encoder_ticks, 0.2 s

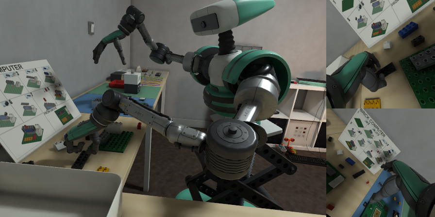R joints 111 44 -62 106 -110 100 -126, 560 -144 280, 0 0 -100, 100 0 0, 96, tips 15 -12 123, 21 106 124, 4 106 125, -13 107 122, -28 104 102. L joints 74 52 -62 105 45 -67 45, 617 181 19, 4 -1 -100, -99 12 -4, 11, tips 18 -29 107, 18 -66 108, 6 -43 74, -10 -41 66, -21 -39 60. Torso joints 133. Base. Camera 464 778 379, -15 -94 -31, -99 14 6
3315,2553,1342,3254,793,3186,617,96,15,-12,123,21,106,124,4,106,125,-13,107,122,-28,104,102,2891,2635,1343,3247,2562,1282,2559,11,18,-29,107,18,-66,108,6,-43,74,-10,-41,66,-21,-39,60,133,0,0,2048

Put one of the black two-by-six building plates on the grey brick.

3315,2553,1342,3254,793,3186,617,96,15,-12,123,21,106,124,4,106,125,-13,107,122,-28,104,102,2880,2639,1341,3239,2554,1295,2561,11,18,-28,107,17,-65,107,6,-44,75,-10,-40,66,-21,-39,60,133,0,0,2048
